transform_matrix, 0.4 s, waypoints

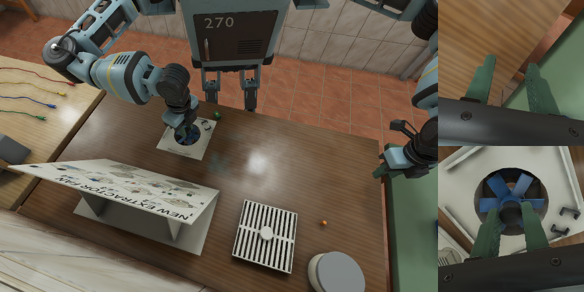R 386 -177 80, 0 -1 -100, -82 58 -1, 25. L 566 409 73, 0 0 -100, 0 100 0, 36. Base. Camera 787 -61 668, -49 -1 -87, 3 100 -3
right matrix: -0.576 -0.817 0.004 0.386 -0.817 0.576 -0.014 -0.177 0.009 -0.012 -1.000 0.080; gripper: 0.025
left matrix: -1.000 0.001 0.000 0.566 0.001 1.000 0.004 0.409 0.000 0.004 -1.000 0.073; gripper: 0.036
base: 0.000 0.000 0.000

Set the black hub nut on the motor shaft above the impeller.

right matrix: -0.989 -0.149 0.000 0.386 -0.149 0.989 -0.019 -0.177 0.003 -0.019 -1.000 0.077; gripper: 0.000
left matrix: -1.000 0.001 0.001 0.566 0.001 1.000 0.005 0.409 0.000 0.005 -1.000 0.073
